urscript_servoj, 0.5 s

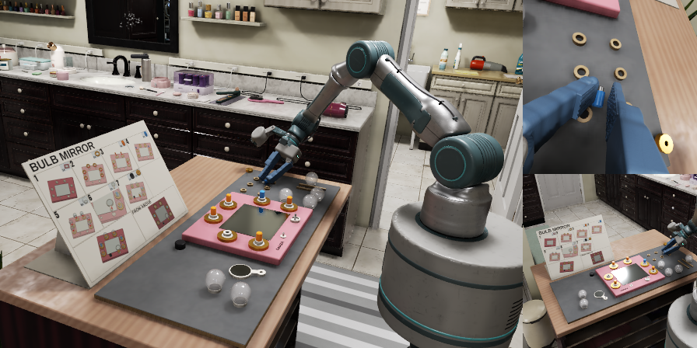R joints 13 57 82 54 62 34, 671 31 36, 7 72 -69, 99 6 16, 17. Torso joints 200. Base. Camera -321 1061 609, 65 -67 -37, -70 -71 6
servoj([0.2306, 0.9971, 1.4322, 0.9353, 1.0890, 0.5912])
rq_move(208)
set_torso([0.200])
set_base([0.000, 0.000, 0.0000])

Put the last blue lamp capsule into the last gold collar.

servoj([0.2280, 0.9973, 1.4356, 0.9284, 1.0954, 0.5821])
set_base([0.000, 0.000, -0.0005])
